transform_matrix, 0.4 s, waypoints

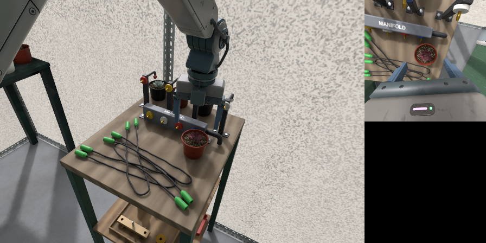R 607 -163 124, 0 0 -100, 1 -100 0, 96. Camera 136 -206 477, 78 14 -61, 22 -97 6
matrix: 1.000 0.009 -0.004 0.607 0.009 -1.000 -0.005 -0.163 -0.004 0.005 -1.000 0.124; gripper: 0.096

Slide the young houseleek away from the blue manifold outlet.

matrix: 1.000 0.008 0.003 0.611 0.008 -1.000 -0.006 -0.165 0.003 0.006 -1.000 0.054
